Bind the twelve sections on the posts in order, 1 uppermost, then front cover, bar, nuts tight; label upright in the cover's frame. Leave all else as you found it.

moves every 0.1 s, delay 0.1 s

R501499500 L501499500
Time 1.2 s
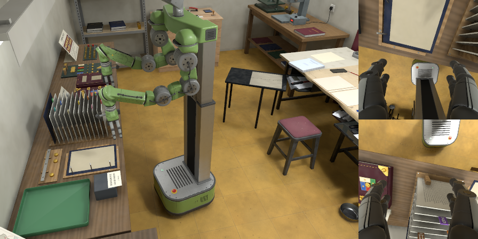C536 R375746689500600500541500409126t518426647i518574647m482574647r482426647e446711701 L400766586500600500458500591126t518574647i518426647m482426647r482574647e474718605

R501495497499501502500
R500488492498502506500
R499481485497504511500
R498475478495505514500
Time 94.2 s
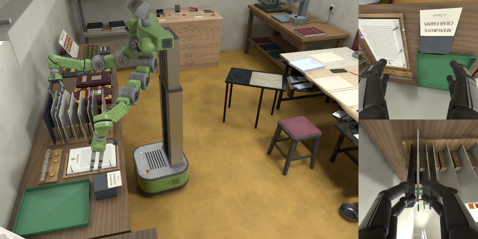C536 R286756674516571431598500522011t518486647i518513647m482514646r482486646e349727740 L391754514468594509518516403126t518574647i518426647m482426647r482574647e430704584

hold
hold
hold
Rt500503500i500497500m500498500r500502500
Rt500505500i500495500m500496500r500504500
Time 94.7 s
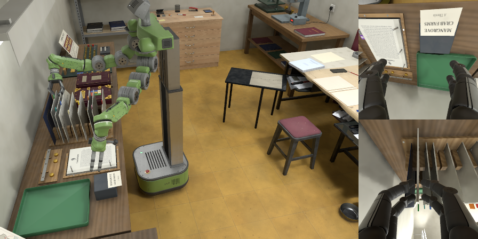C536 R286756674516570431598500522011t518486647i518513647m482514646r482486646e349727739 L391754514468594509518516403126t518574647i518426647m482426647r482574647e430704584

Rt500505500i500495500m500496500r500504500
Rt500505500i500495500m500495500r500504500
Rt500505500i500494500m500495500r500504500
Rt500500499i500499499m500495500r500504500
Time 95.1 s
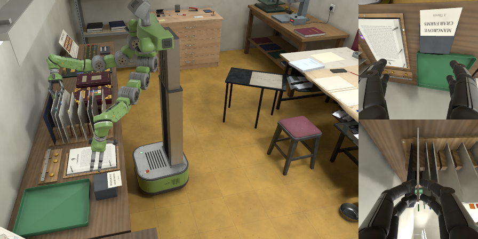C536 R286756674516570431598500522002t518491647i518509647m482510646r482490646e349727739 L391754514468594509518516403126t518574647i518426647m482426647r482574647e430704584

Rt500502499i500497499m500499500r500501500
R501500501t500514493i500480490m500483491r500517491
Rt500525486i500465478m500468479r500532479
Rt500532479i500457467m500460469r500541469
R501499502
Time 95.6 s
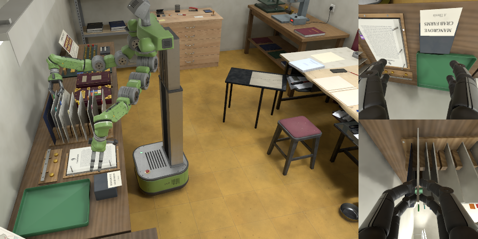C536 R286756674516570431598500522000t518493646i518507647m482507646r482493646e349727739 L391754514468594509518516403126t518574647i518426647m482426647r482574647e430704584

Rt500530480r500539471
R501497501
R502488497496500499500
R503476492491500498500
R504464488486501497500
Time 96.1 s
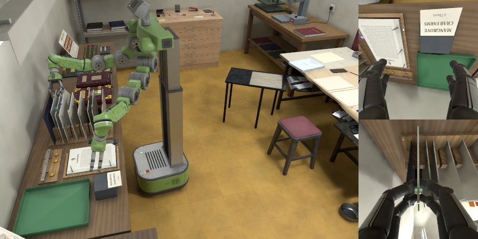C536 R286753673516568429598500522000t518494646i518507646m482507646r482493645e349727739 L391754514468594509518516403126t518574647i518426647m482426647r482574647e430704584

R505456485483501496500
R506451483480500496500
R506449482480500496500
R506449481479500496500
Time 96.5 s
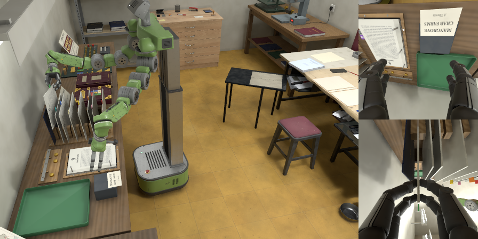C536 R288735665519549415598500521000t518494646i518507646m482507646r482493645e348724739 L391754514468594509518516403126t518574647i518426647m482426647r482574647e430704584

R506449481479500495500
R506450481479500495500
R506449481479500496500
R506450481479500496500
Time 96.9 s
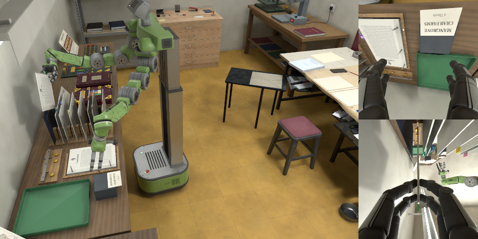C536 R290713656521522405598500521000t518494646i518507646m482507646r482493645e348722738 L391754514468594509518516403126t518574647i518426647m482426647r482574647e430704584

R506449481479500495500
R507450480479500495500
R508450479479500495500
R514453478481502493500
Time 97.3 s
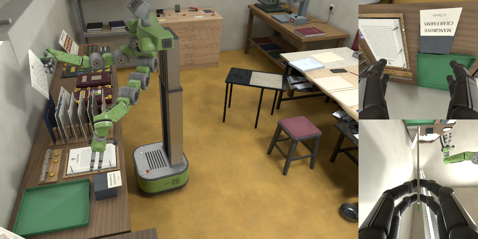C536 R292692647522493403598500522000t518494646i518507646m482507646r482493645e347720734 L391754514468594509518516403126t518574647i518426647m482426647r482574647e430704584

R522460476483503490500
R533474475488505486500
R542486475492506483500
R548498478497506481500
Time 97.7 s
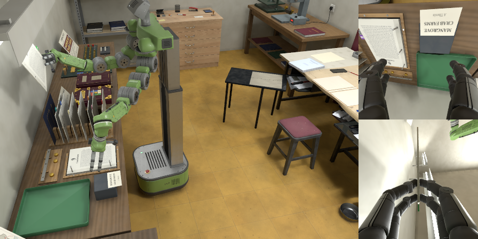C536 R301677636514472405598488517000t518494646i518507646m482507646r482493645e354725728 L391754514468594509518516403126t518574647i518426647m482426647r482574647e430704584

R550505481500505481500
R549509482502505482500
R549510482502505482500
R549510482501505481500
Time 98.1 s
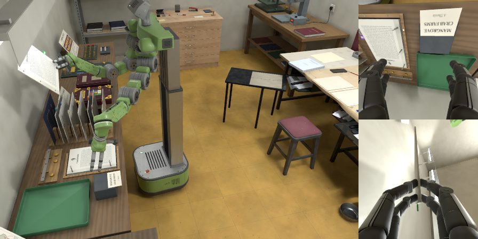C536 R324680625496473404591459508000t518495646i518507647m482507646r482494645e376741726 L391754514468594509518516403126t518574647i518426647m482426647r482574647e430704584

R549510481502505481500
R549509481502505482500
R548509481503506482500t500528482m500460469
R548511481503506482500
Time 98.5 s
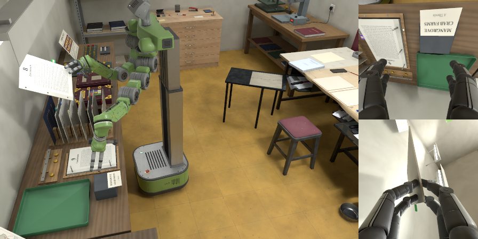C536 R341684618483478404579438500000t518495645i518508647m482507646r482494645e389744726 L391754514468594509518516403126t518574647i518426647m482426647r482574647e429704584

R548511482502505482500
R548515481502505482500
R548518481502505482500
R547524481501506482500
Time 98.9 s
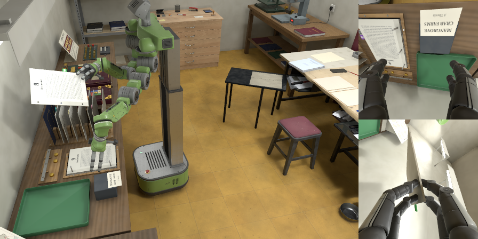C536 R360691609471489405559420492000t519495645i518508647m482507646r482494645e403742727 L391754514468594509518516403126t518574647i518426647m482426647r482574647e429704584

R544529482500506483500
R540535483498505485500
R535540485497505486500t500527483i500457466m500459467r500537472
R530545487496505488500
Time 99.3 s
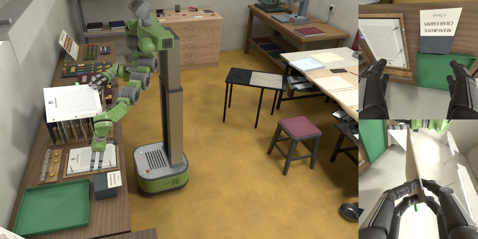C536 R379707600461497408535407488000t519495645i518508647m482507646r482494645e413745726 L391754514468594509518516403126t518574647i518426647m482426647r482574647e429704584

R524549489496505491500
R519552491495504493500
R515553493494503495500
R510554495493503497500
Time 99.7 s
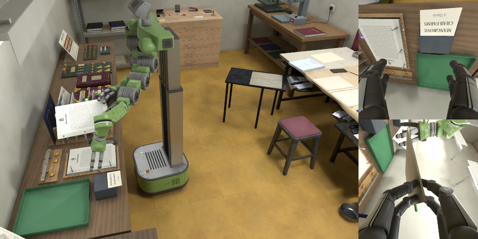C536 R387726596456497410524403491000t519495645i518508647m482507646r482494645e417751725 L391754514468594509518516403126t518574647i518426647m482426647r482574647e429704584

R506556496492503498500
R503556497492503500500
R501557498492503501500
R499557499492503501500
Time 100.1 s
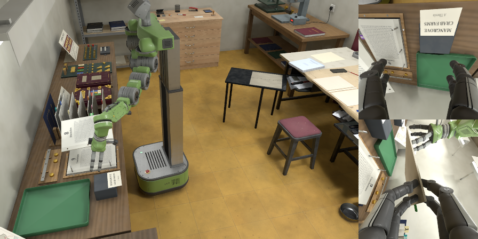C536 R389749593452490413521402499000t519495645i518508647m482507646r482494645e419762725 L391754514468594509518516403126t518574647i518426647m482426647r482574647e429704584

R500556499492503501500
R501551499493503501500i500456465r500537473
R501545499494502501500
R501535500495502500500
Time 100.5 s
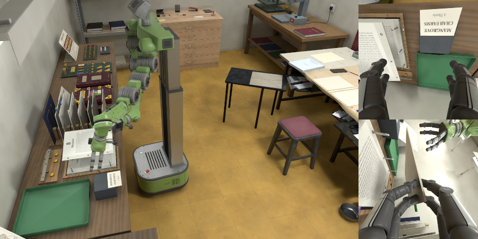C536 R389774592448481417522403508000t519495645i518508647m482507646r482494645e419768719 L391754514468594509518516403126t518574647i518426647m482426647r482574647e429704584

R501525501496501500500
R501512501
hold
hold
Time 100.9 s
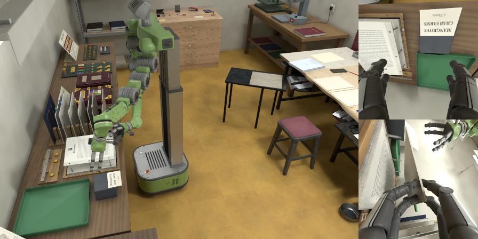C536 R389781592447478418522403511000t519495645i518508647m482508646r482494645e420766715 L391754514468594509518516403126t518574647i518426647m482426647r482574647e429704584

Rt500526484i500456464m500458466r500537474
R500498502
hold
R500498502
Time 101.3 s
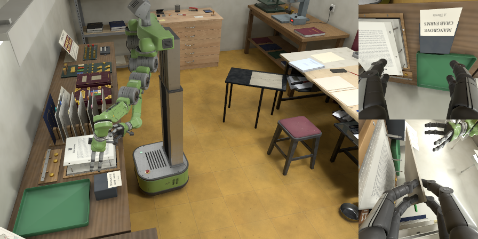C536 R389781592447479418522403511000t519495645i518508647m482507646r482494645e420766715 L391754514468594509518516403126t518574647i518426647m482426647r482574647e429704584

R500497502
hold
hold
R500498502
hold
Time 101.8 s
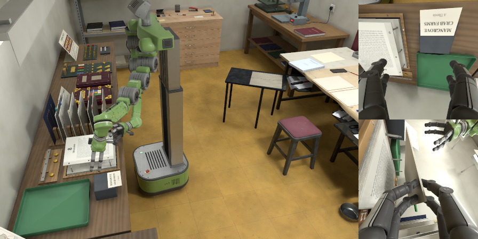C536 R388781592447479418522403511000t519495645i518508647m482508646r482494645e420766715 L391754514468594509518516403126t518574647i518426647m482426647r482574647e429704584

R501501502499500501500
R501505502500499501500
R501508501500498501500
R501509501
R501508502500499501500
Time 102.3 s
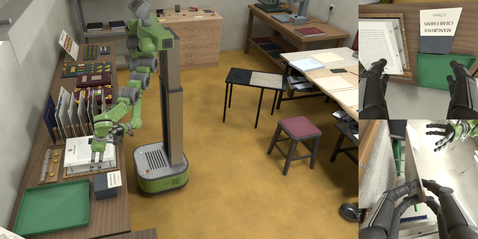C536 R389784592448479417522403511000t519495645i518508647m482507646r482494645e419765714 L391754514468594509518516403126t518574647i518426647m482426647r482574647e429704584

R501508502
R500507502503501499500t500526485m500458465r500536475
R500501501505501498500
R501498501508501496500
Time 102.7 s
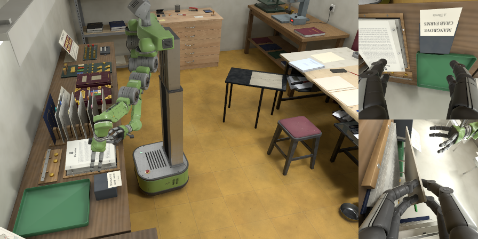C536 R389788592448481417522403509000t519495645i518508647m482507646r482494645e419765713 L391754514468594509518516403126t518574647i518426647m482426647r482574647e429704584

R501498502511502495500
R501497502513503494500
R501499501515503493500
R501502501515503491500i500456463
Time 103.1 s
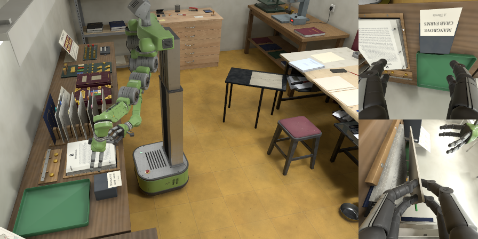C536 R389788591445498416514401493000t519495646i518508647m482507646r482493645e420767718 L391754514468594509518516403126t518574647i518426647m482426647r482574647e429704584

R501505501515503490500
R501508502514503490500
R501510502512503490500t499527483i500457464m500460467r500538473
R500511502509503491500
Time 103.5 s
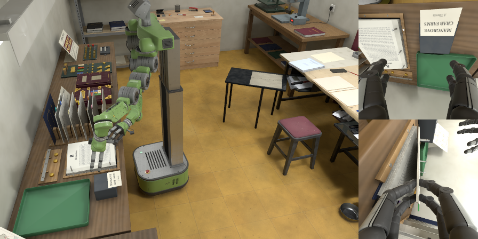C536 R389791591444522420500404473000t519494647i518506646m482506645r482493646e420765718 L391754514468594509518516403126t518574647i518426647m482426647r482574647e429704584

R500509502506503493500t500528482i500458466
R500506502504502495500
R501502502503501497500t500529482i500459467m500462469r500540471
R500500502
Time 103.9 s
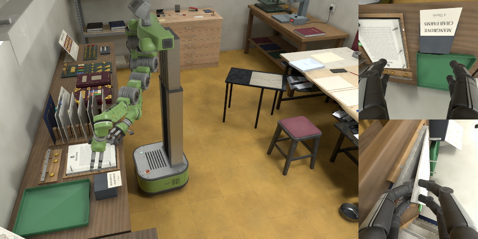C536 R389795592445536424489407464000t518493647i518506645m482505645r482492647e420762716 L391754514468594509518516403126t518574647i518426647m482426647r482574647e429704584

hold
hold
hold
R505498507t500523487i500467477m500470479r500532479
R510494514501500500500t500508496i500487494m500489494r500512494
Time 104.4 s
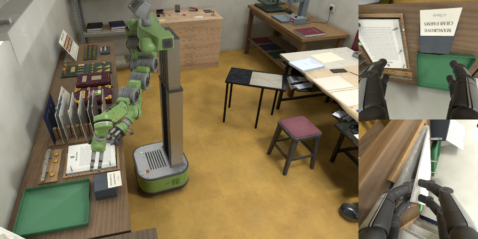C536 R389796592445537425488408463000t518493647i518506645m482505645r482492647e420762716 L391754514468594509518516403126t518574647i518426647m482426647r482574647e429704584

R514486523500497501500t500499500i500501500m500500499r500499500
R519474534499493502500t500499500m500501500r500499500
R518455536498488504500t500499500i500501500m500501500r500499500
R512440530497483506500t500498500i500503500m500503501r500498500
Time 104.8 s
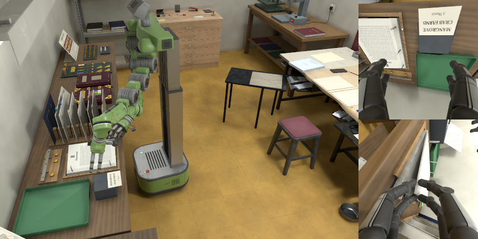C536 R393791598449537422491408463001t518490648i518507646m482506644r482490647e420766726 L391755513468594510518516403126t518574647i518426647m482426647r482574647e429704584

R506434525497480507500t500496499i500505500m500505501r500496499
R505432523497479507500i500505500m500505501
R504431523496479507500i500503501m500504501r500498500
R503431525496479508500i500502501
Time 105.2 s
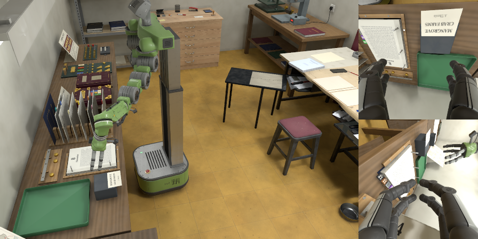C536 R398765610468530410508406466007t518487647i518511646m482510646r482488646e418765741 L391754515468594509518516403126t518574647i518426647m482426647r482574647e429704584

R500430529497480510500
R495431531498481512500
R487434533499482515500
R478439534499484517500
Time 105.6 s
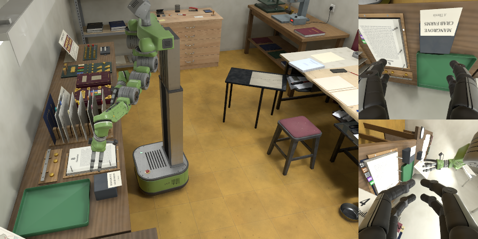C536 R397734622494524403532409475010t518487646i518513647m482512646r482487647e415759747 L391754515468594509518516403126t518574647i518426647m482426647r482574647e429704584

R469443536500487520500
R462449538501490523500
R456456539501493525500
R451462539501496526500
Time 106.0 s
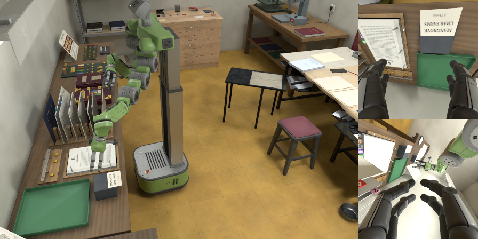C536 R386715635503525403557420481010t518487646i518513647m482512646r482487647e410754744 L391754514468594509518516403126t518574647i518426647m482426647r482574647e429704584

R446468538502499527500
R443472538501500528500
R443476538501500528500
R444479539502500528500
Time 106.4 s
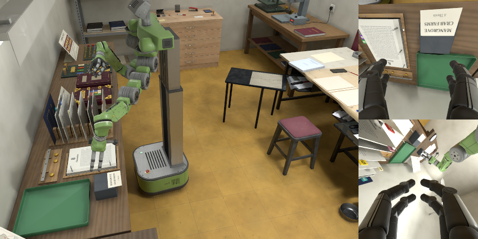C536 R365702651497527404584448483010t518487646i518513647m482512646r482487647e400747742 L391754515468594509518516403126t518574647i518426647m482426647r482574647e429704584

R447489541505498527500
R452502543508494525500
R463522543512490521500
R475539541516487515500
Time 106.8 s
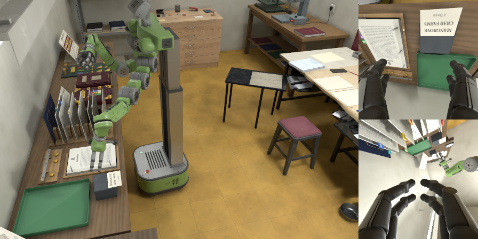C536 R343698667491531405598484486010t518487646i518513647m482512646r482487647e387742745 L391754514468594509518516403126t518574647i518426647m482426647r482574647e429704584

R489553537519485509500
R499560532520485505500
R504564528520485503500
R505565524519486502500
